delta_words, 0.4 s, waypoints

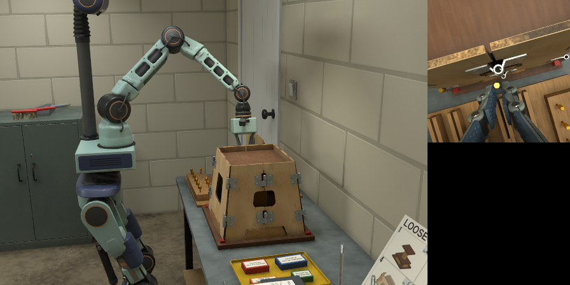R 119 556 1822, 3 98 -21, -99 0 -16, 11. Base. Camera 742, 0 25 97, 100 2 0

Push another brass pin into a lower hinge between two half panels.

R right 3 down 1 near 5 tipaway 0 close 11 B500500500
